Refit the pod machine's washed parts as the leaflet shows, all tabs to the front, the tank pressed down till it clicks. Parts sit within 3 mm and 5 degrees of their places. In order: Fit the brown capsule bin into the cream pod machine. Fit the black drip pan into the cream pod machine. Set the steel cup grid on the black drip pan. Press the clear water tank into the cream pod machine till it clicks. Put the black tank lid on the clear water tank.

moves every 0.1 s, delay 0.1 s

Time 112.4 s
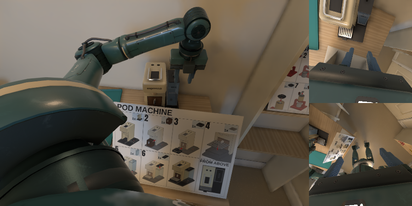C541 R583491282500600500563500422110e570472218 L529575373501596529600501495040e457546359 E550541

done
